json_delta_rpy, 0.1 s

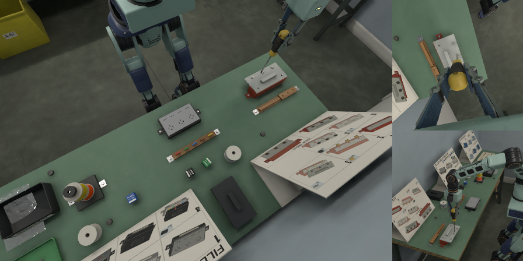R 418 311 217, 1 0 -100, -100 9 -1, 31. Base. Camera 681 -218 701, -26 21 -94, 52 85 5

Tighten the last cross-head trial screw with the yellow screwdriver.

{"arm": {"position": {"x": -1.1, "y": -2.1, "z": 0.2}, "rotation": {"roll": 0.0, "pitch": 0.0, "yaw": 11.8}, "grip": 0.18}}
